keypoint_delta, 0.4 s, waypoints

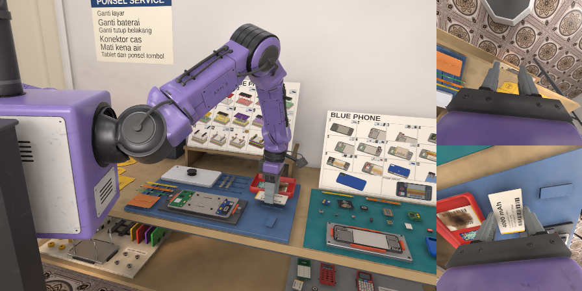R 177 475 921, 0 100 1, -38 0 -93, 57. L -451 386 853, 0 100 0, -100 0 2, 40. Camera 527, 0 32 95, 100 -1 0

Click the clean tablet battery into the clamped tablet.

R331486490493500492507499508 L499500500500500500500500500
